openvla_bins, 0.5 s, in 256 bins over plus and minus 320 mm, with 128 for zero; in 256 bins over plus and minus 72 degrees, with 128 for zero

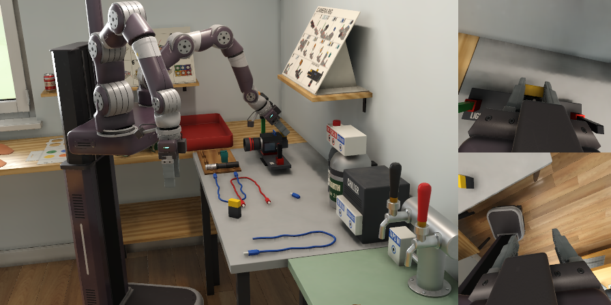R -162 73 1520, 4 95 32, -7 32 -94, 71. L 236 -92 2270, 66 68 33, 16 30 -94, 37. Base. Camera 766, -4 -95 -31

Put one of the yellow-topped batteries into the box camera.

128 128 128 128 128 128 193 128 130 129 128 128 128 88 128 128 128
